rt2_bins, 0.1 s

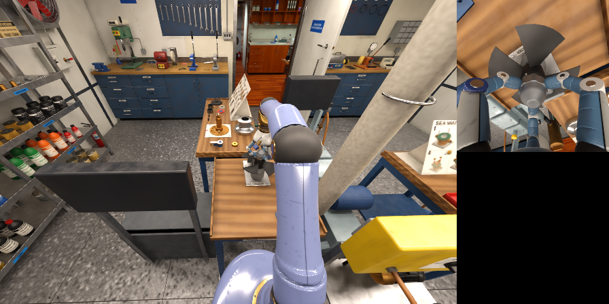R 589 -22 166, 0 0 -100, 88 47 0, 40, tips 0 -28 132, 25 14 132, -24 15 132. Base. Camera 24 149 683, 75 -2 -66, -3 -100 0

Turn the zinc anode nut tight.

0 128 128 128 128 128 84 209 128 128 128 128 128 128 128 128 128 128 128 128
